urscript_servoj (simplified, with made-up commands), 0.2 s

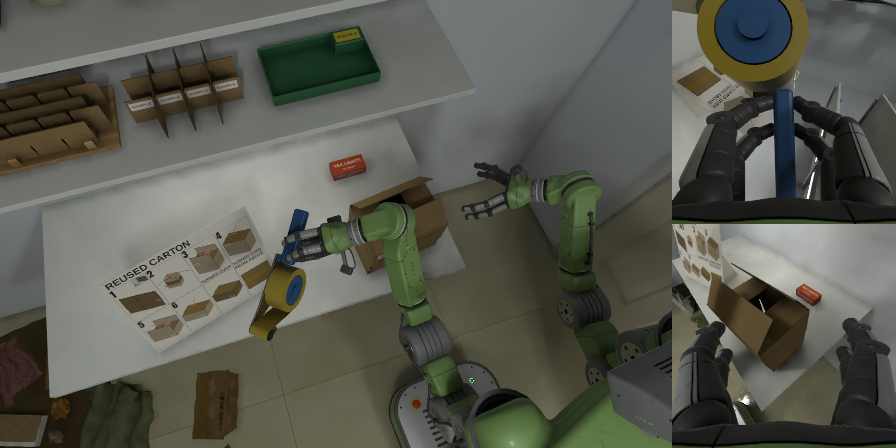R joints 9 -10 84 60 84 -113 93, 603 -95 299, 55 65 -53, 74 -67 -5, 126, tips 18 -74 146, 18 74 147, -18 74 147, -18 -74 146. L joints 1 13 72 51 -24 -120 -86, 582 432 377, 21 90 -38, -9 41 91, 15, tips 18 14 146, 18 -17 145, -18 -16 145, -18 16 147. Torso joints 658. Base. Camera 202 477 1335, 39 -16 -91, -36 -93 1
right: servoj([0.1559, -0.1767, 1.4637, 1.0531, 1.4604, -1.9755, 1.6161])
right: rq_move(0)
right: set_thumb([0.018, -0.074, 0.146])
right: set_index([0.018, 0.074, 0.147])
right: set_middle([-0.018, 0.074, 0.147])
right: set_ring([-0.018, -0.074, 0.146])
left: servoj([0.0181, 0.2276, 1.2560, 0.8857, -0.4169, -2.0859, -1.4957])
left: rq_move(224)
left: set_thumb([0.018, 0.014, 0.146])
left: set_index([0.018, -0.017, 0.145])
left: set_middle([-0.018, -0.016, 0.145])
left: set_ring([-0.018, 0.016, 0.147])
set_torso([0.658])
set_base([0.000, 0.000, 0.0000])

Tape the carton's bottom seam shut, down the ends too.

right: servoj([0.0095, -0.1100, 1.4178, 1.0512, 1.3000, -1.8325, 1.6450])
right: set_thumb([0.018, -0.074, 0.147])
left: servoj([-0.0615, 0.2462, 1.3241, 0.9165, -0.3212, -2.0968, -1.5687])
left: rq_move(254)
left: set_thumb([0.018, -0.010, 0.133])
left: set_index([0.019, 0.020, 0.124])
left: set_middle([-0.017, 0.018, 0.127])
left: set_ring([-0.017, -0.018, 0.129])
set_torso([0.655])
